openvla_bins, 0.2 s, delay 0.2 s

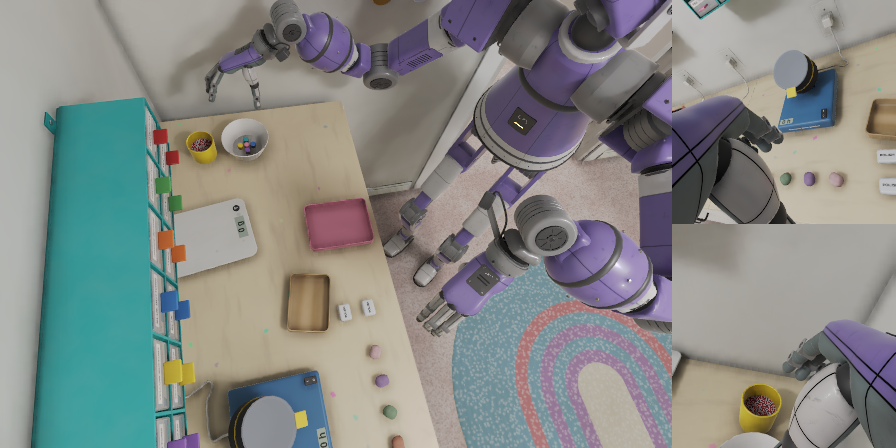R -245 -302 928, -21 68 71, -98 -12 -18, 91, tips 15 -6 124, 21 100 125, 4 100 125, -12 100 122. L 197 133 696, -8 40 91, 71 -62 33, 96, tips 15 12 123, 21 -106 124, 4 -106 125, -13 -107 122. Camera 1747, 8 -40 -91

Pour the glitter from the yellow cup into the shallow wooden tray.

113 134 140 111 138 151 242 128 128 128 128 128 128 128 128 128 128 128 128 146 138 124 128 128 128 255 128 128 128 128 128 128 128 128 128 128 128 128
